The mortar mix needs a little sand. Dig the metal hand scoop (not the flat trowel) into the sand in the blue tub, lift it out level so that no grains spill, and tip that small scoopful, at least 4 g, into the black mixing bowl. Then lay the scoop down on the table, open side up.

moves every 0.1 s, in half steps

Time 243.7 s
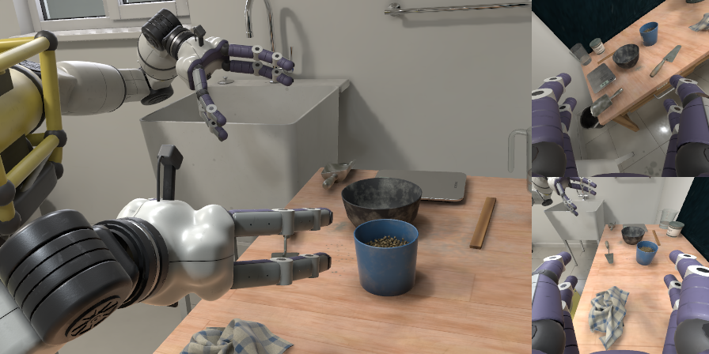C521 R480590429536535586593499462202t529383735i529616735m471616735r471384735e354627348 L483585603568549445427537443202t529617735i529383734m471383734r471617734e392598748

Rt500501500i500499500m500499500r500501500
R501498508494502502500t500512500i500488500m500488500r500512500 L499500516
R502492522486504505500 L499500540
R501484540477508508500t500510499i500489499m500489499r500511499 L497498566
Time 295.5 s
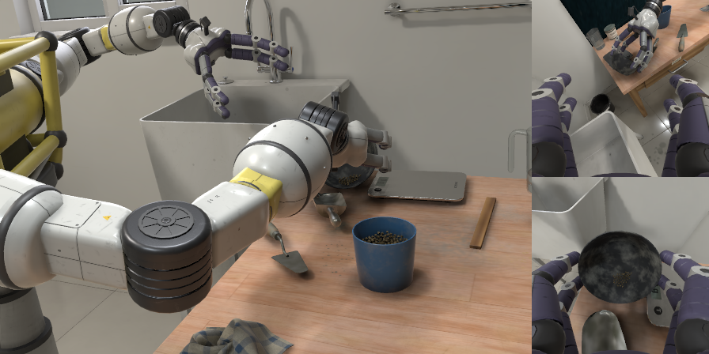C521 R537626597522550584597500475162t530406735i529593734m471594735r471406735e456594427 L482585653568549445427537443202t529617735i529383735m471383735r471617734e331564767

Rt500504500i500488500m500488500r500512500
Rt500506500i500488500m500488500r500512500
Rt500508500i500499500m500488500r500499500
Rt500509500i500501500m500501500
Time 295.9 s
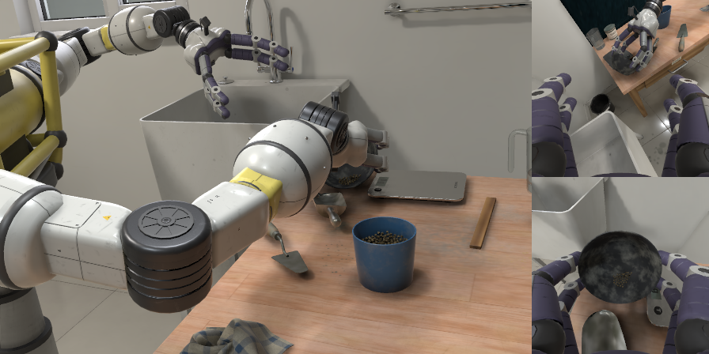C521 R537626597522550584597500475146t530412735i529584734m471583734r471413734e456594427 L482585653568549445427537443202t529617735i529383735m471383735r471617734e331564767

Rt500498500i500497501m500499501r500504501
Rt500501501i500489501m500491501r500511501
Rt500506501i500481501m500482501r500517501
Rt500511501i500480500m500480500r500520501
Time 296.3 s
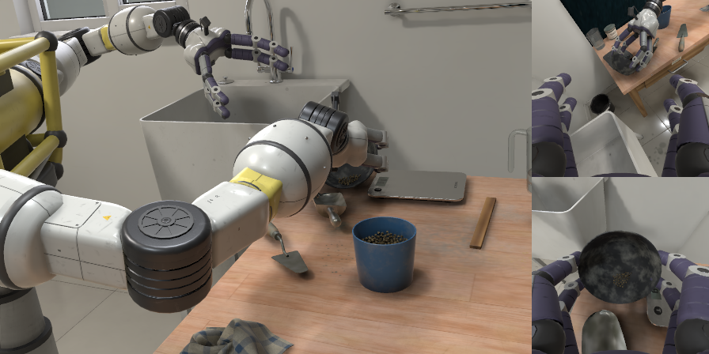C521 R537626597522550584597500475144t530412735i529582735m471582735r471414735e456594427 L482585653568549445427537443202t529617735i529383735m471383735r471617734e331564767

hold
hold
R500486498
R502472494498500500500
R503458488492500503500
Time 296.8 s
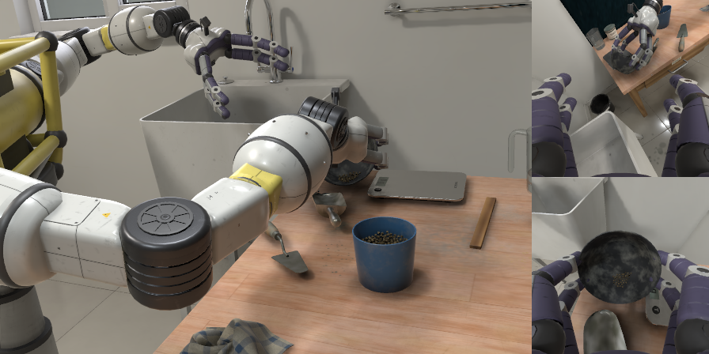C521 R537623596522550584597500475144t530413735i529582735m471581735r471414735e456593427 L482585653568549445427537443202t529617735i529383735m471383735r471617734e331564767

R505456484484500505500
R506458477476500506500
R508462471472498506500
R510466467470500506500
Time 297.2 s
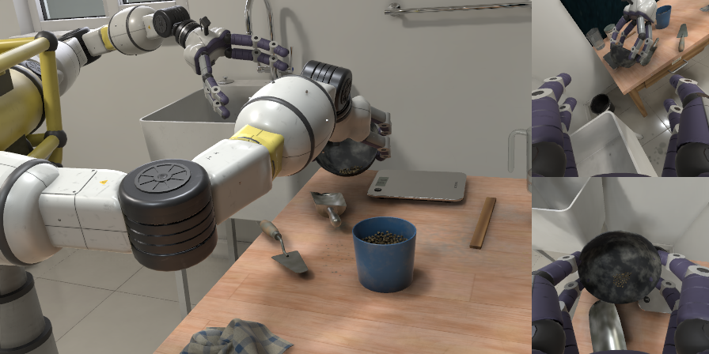C521 R538615591519564575597500475144t530413735i529582735m471581735r471414735e458580429 L482585653568549445427537443202t529617735i529383735m471383735r471617734e331564767

R513470463471500508500
R511474459471500508500
R513476455468500506500
R512480453468500506500
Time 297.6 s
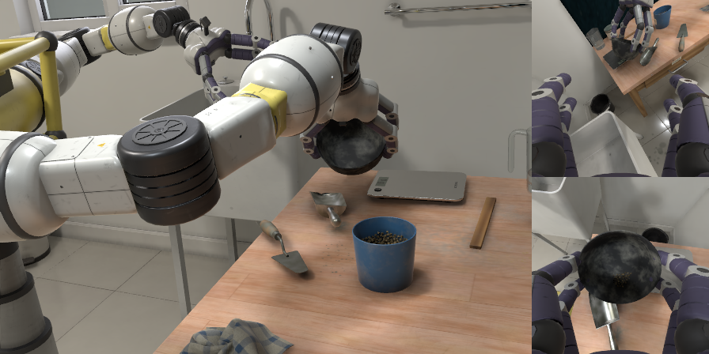C521 R540611582515578560597500476144t530413735i529582735m471581735r471414735e460566435 L482585653568549445427537443202t529617735i529383735m471383735r471617734e331564767

R514482453470500506500
R516486447470502506500
R514488447470502506500
R514492445468500506500
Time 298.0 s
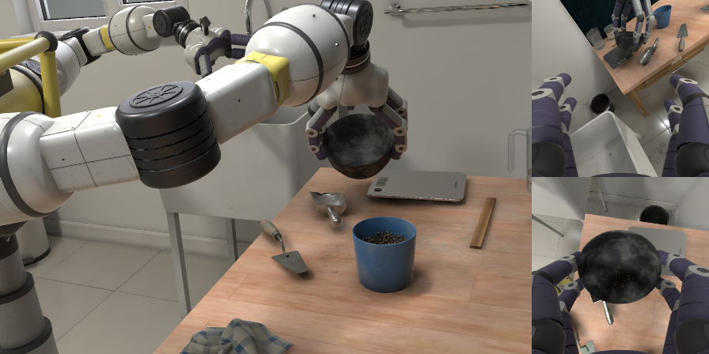C521 R543609570511589544597500475144t530413735i529582735m471581735r471414735e460556442 L482585653568549445427537443202t529617735i529383735m471383735r471617734e331564767

R516496447468500506500
R516498447468500506500
R514500447468502506500
R514504449468502506500
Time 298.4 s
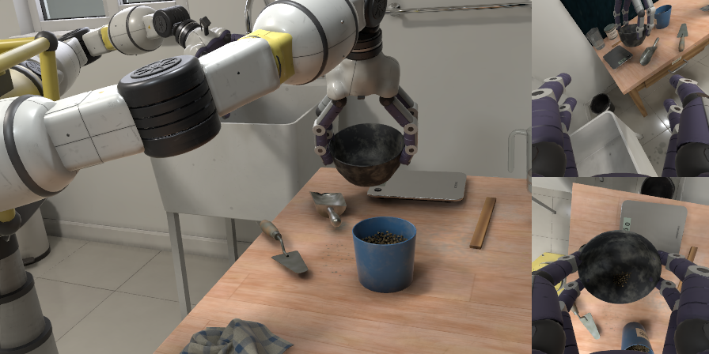C521 R545609558506596526597501476144t530413735i529582735m471581735r471414735e460548451 L482585653568549445427537443202t529617735i529383735m471383735r471617734e331564767

R514508449468502506500
R514512451468500506500
R512514451468500504500
R510520449474500504500
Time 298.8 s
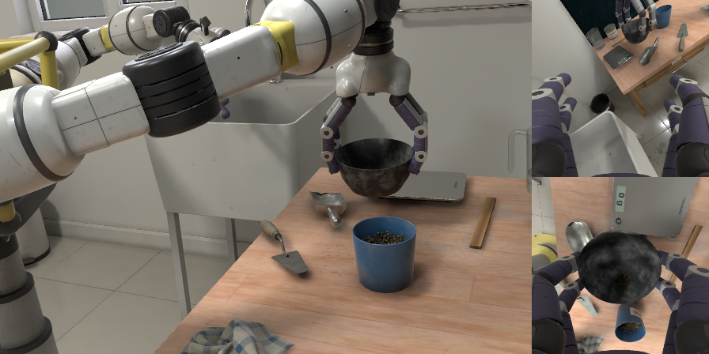C521 R548612547501600506597501476144t530413735i529582735m471581735r471414735e460545463 L482585653568549445427537443202t529617735i529383735m471383735r471617734e331564767

R510528445482502501500
R510540445490502501500
R507548453
R502548470
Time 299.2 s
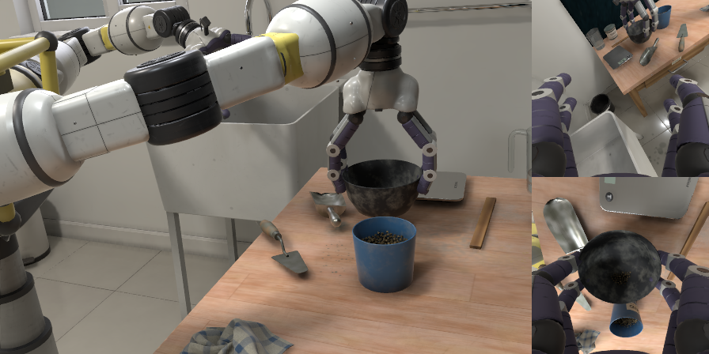C521 R549620537500600501597500475144t530413735i529582735m471581735r471414735e460547460 L482585653568549445427537443202t529617735i529383735m471383735r471617734e331564767

R499538484e502510480
R498520494
hold
hold
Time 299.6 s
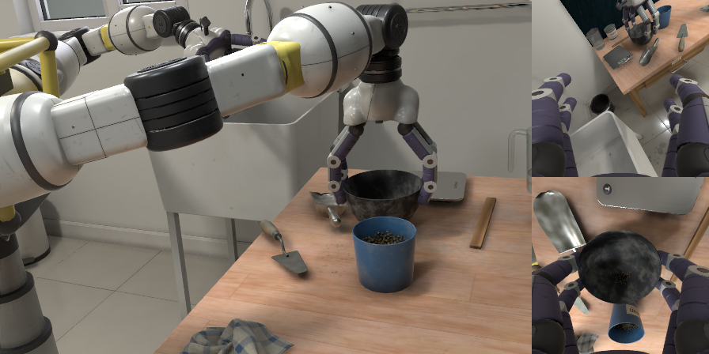C521 R549624536500600500597500475144t530413735i529582735m471581735r471414735e461549457 L482585653568549445427537443202t529617735i529383735m471383735r471617734e330563767

hold
hold
hold
hold
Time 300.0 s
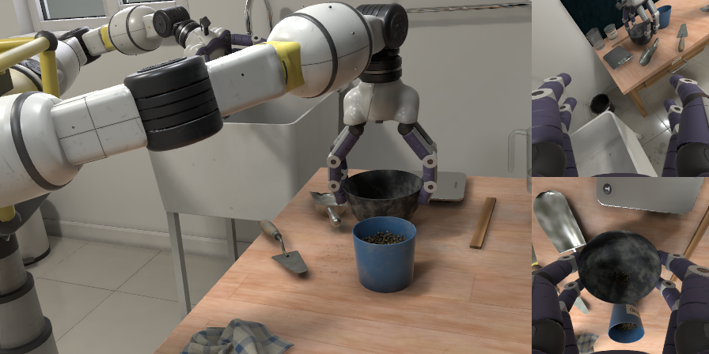C521 R549624536500600500597500475144t530413735i529582735m471581735r471414735e461549457 L482585653568549445427537443202t529617735i529383735m471383735r471617734e331563767

R500508500
R500516500
R500520500
R500516500
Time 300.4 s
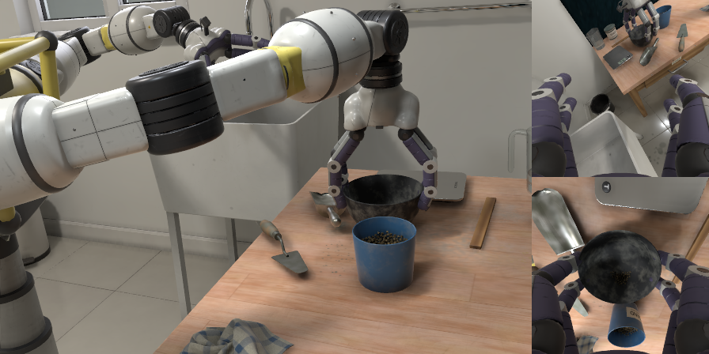C521 R549627536500600500597500475144t530413735i529582735m471581735r471414735e461550457 L482585653568549445427537443202t529617735i529383735m471383735r471617734e331563767

R500510500
R500506500
R500504500
hold
R500500500
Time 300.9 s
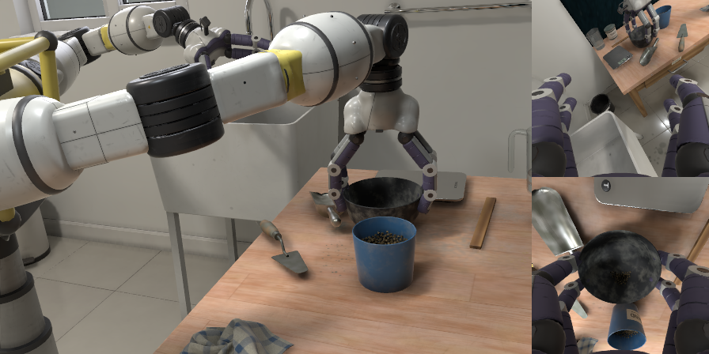C521 R549629536500600501597500475143t530413735i529582735m471581735r471414735e461551457 L482585653568549445427537443202t529617735i529383735m471383735r471617734e331563767

hold
Rt500508500i500487500m500487500r500516500
Rt500503500i500495500m500496500r500505500
Rt500499500i500501500m500501500r500499500
Rt500496500i500503500m500503500r500496500
Rt500495500i500504500m500504500r500495500
Rt500487500i500516500m500517500r500486500
Rt500491500m500515500r500490500
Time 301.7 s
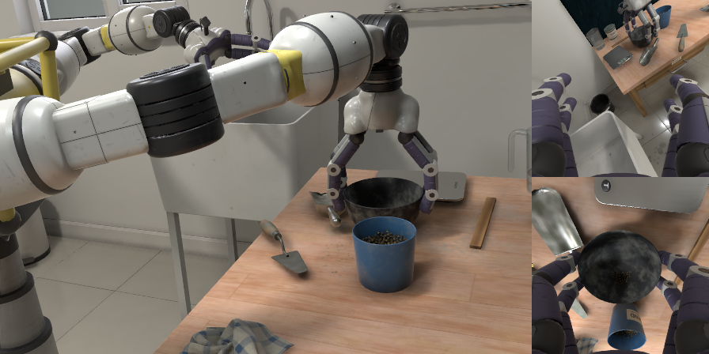C521 R549629536500600500597500475159t530405735i529590735m471590735r471407735e461551457 L482585653568549445427537443202t529617735i529383735m471383735r471617734e331563767

Rt500496500i500509500m500510500
Rm500502500
hold
hold
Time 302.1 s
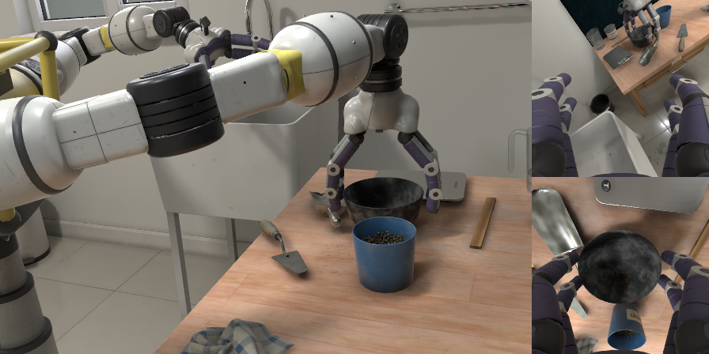C521 R549629536500600500597500475172t530401735i529599735m471599735r471401735e461551457 L482585653568549445427537443202t529617735i529383735m471383735r471617734e331563767

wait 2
R500498500
hold
R500494500
R500492500
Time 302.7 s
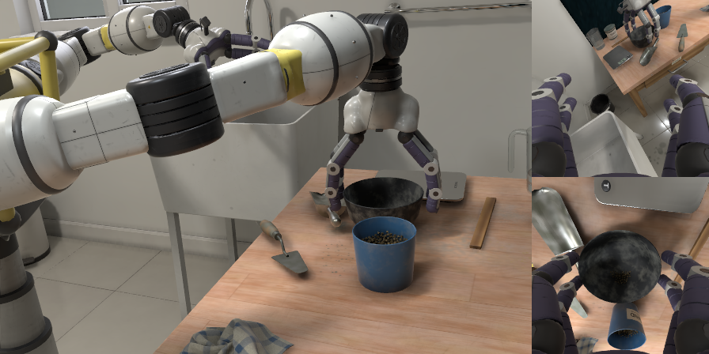C521 R549628536500600500597500475172t530401735i529599735m471599735r471401735e461551457 L482585653568549445427537443202t529617735i529383735m471383735r471617734e331563767

R500484500
R500476500
R500464500
R500456500
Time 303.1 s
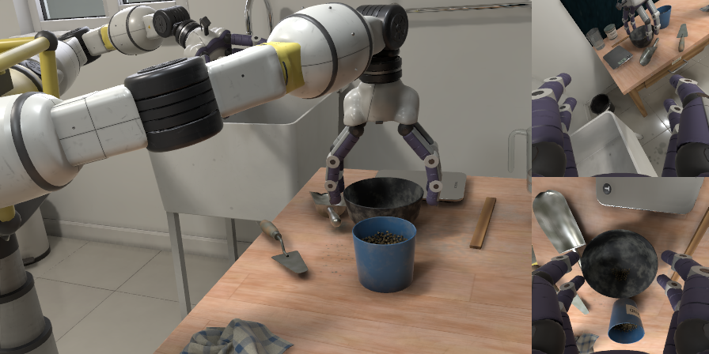C521 R549623536500600501597500475172t530401735i529599735m471599735r471401735e461549457 L482585653568549445427537443202t529617735i529383735m471383735r471617734e331563767

R500450500
R500450502
R498468502
hold
